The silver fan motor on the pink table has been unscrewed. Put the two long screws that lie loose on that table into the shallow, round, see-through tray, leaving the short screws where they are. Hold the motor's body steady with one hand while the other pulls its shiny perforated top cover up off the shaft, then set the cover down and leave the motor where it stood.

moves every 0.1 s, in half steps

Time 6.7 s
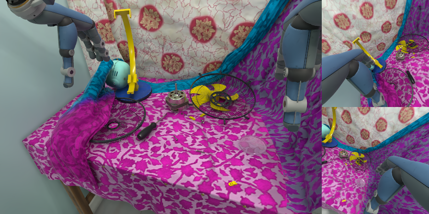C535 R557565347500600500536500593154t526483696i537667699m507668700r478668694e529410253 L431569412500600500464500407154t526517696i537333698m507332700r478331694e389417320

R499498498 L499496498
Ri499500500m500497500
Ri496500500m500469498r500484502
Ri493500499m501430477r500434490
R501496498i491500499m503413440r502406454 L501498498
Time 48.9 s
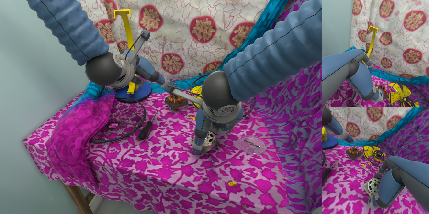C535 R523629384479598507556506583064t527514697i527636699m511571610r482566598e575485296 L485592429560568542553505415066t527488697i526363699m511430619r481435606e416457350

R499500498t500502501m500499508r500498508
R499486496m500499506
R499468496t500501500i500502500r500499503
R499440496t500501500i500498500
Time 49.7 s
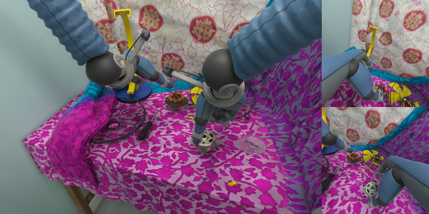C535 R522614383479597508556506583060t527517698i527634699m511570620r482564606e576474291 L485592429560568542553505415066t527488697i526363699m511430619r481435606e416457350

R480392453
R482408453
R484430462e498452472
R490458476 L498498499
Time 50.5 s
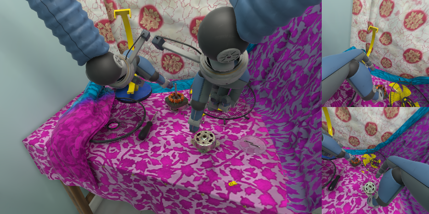C535 R519597375479598507556506583059t527517698i527633699m511570620r481564606e576459283 L485592430560568542553505415066t527488697i526363699m511430619r481435606e416457350

hold
hold
hold
R496498499
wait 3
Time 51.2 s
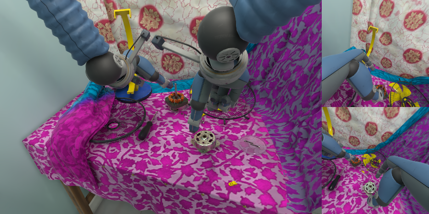C535 R519597375479598507556506583059t527517698i527633699m511570620r482564606e576459283 L485592429560568542553505415066t527488697i526363699m511430619r481435606e416457350

hold
hold
hold
hold
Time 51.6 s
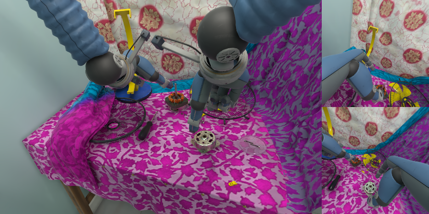C535 R519597375479598507556506583059t527517698i527633699m511570620r482564606e576459283 L485592429560568542553506415066t527488697i526363699m511430619r481435606e416457350

hold
hold
hold
hold
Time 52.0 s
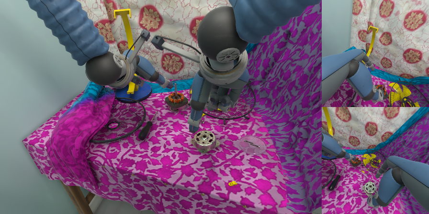C535 R519597375479598507556506583059t527517698i527633699m511570620r482564606e576459283 L485592429560568542553505415066t527488697i526363699m511430619r481435606e416457350

done
